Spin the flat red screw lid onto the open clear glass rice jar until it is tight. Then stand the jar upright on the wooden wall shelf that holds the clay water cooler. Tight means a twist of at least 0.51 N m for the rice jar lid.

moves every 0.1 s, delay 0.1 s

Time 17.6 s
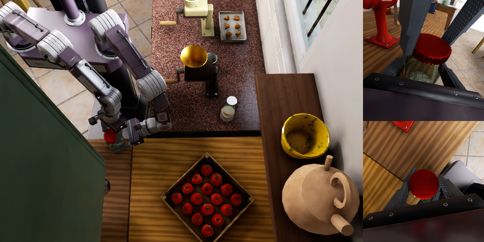C568 R422815360483597480425500566073e390717407 L416830359409535479478500597079e470744384

hold
hold
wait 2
R499499502500502500500
R499499502500504500500
R499499502500504500500
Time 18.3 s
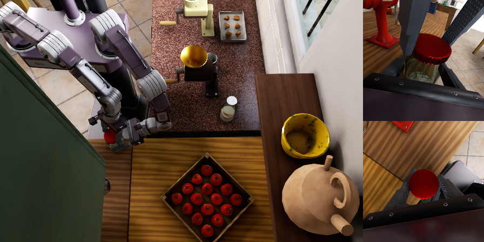C568 R422815360482597481425500566073e390717407 L416830359408535479478500598079e470744384

hold
hold
R498499501500503500500
R498499501500504500500
hold
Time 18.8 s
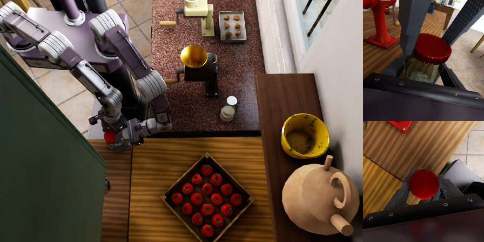C568 R422815360482597481427499568073e390718406 L416830359408534481479499598079e470744384

hold
R499499502499503500500
R499499502499504500500
hold
hold
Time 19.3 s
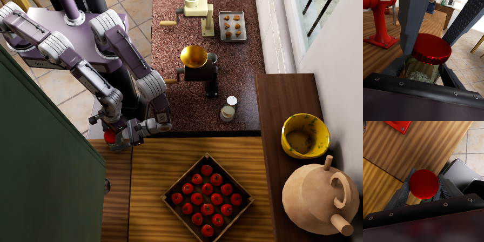C568 R422815360481596481429500570073e390718407 L416830359408534481479500598079e470744384

R499499501500503499500
R499499501500504499500
hold
hold
R499499502500506500500
